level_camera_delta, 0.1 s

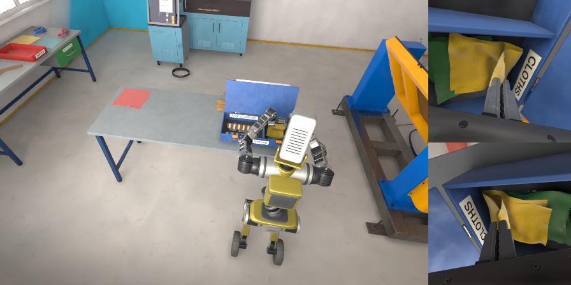R 602 1276 1393, -18 85 49, -15 47 -87, 2. L 509 1276 1408, 33 85 40, 15 -47 87, 2. Base. Camera 1386, 2 73 68, 100 -2 0

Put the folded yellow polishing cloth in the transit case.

R498513489495501500498 L497513490495500503498 B500500500
